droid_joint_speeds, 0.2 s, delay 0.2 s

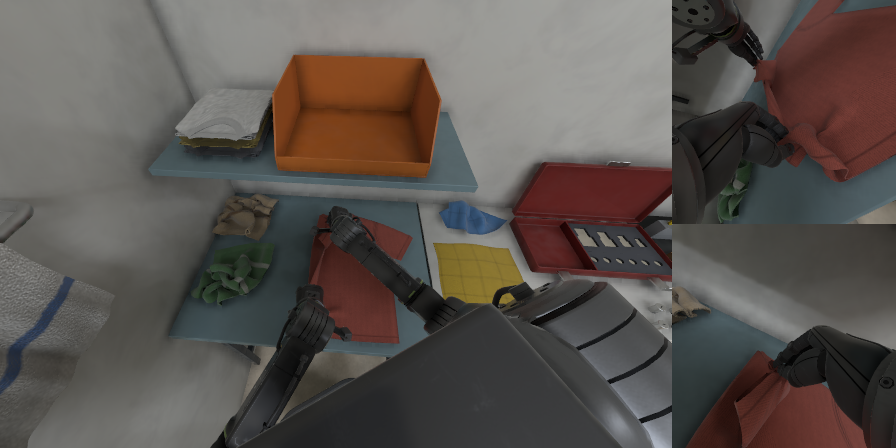R joints 8 19 -19 97 -14 -56 67, 565 -228 863, 36 14 -92, 80 -55 23, 0, tips 11 44 101, 19 48 106, 3 50 106, -11 41 103, -23 43 92. L joints 3 2 -58 106 -22 -78 24, 351 -75 841, 10 18 -98, -87 50 1, 1, tips 14 -37 102, 18 -51 105, 4 -50 104, -11 -45 103, -24 -46 92. Torso joints 812. Base. Head -26 52. Camera 121 -34 1476, 56 -27 -78, -43 -90 0

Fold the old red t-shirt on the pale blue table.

[-0.12, -0.01, 0.12, 0.00, -0.04, 0.03, 0.14, 1.00, 0.000, 0.000, 0.000, 0.000, 0.000, 0.000, 0.000, 0.000, 0.000, 0.000, 0.000, 0.000, 0.000, 0.000, 0.000, -0.02, -0.09, -0.13, -0.11, -0.25, -0.06, 0.02, 1.00, 0.000, 0.000, 0.000, 0.000, 0.000, 0.000, 0.000, 0.000, 0.000, 0.000, 0.000, 0.000, 0.000, 0.000, 0.000, 0.000, 0.000, 0.000, 0.00, 0.00, 0.00]
